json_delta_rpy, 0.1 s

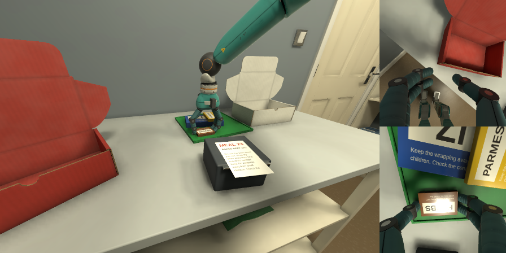R 445 -442 845, 1 -1 -100, -44 -90 0, 68, tips 0 -51 145, 12 35 146, -12 35 146. L 440 144 965, 40 -19 -90, 13 -96 26, 36, tips 0 27 145, 12 -26 146, -12 -26 146. Base. Head -46 25. Camera 172 -66 1070, 63 -65 -42, -72 -70 0

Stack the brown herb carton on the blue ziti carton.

{"right": {"position": {"x": -0.1, "y": -0.1, "z": 3.7}, "grip": 0.42}}
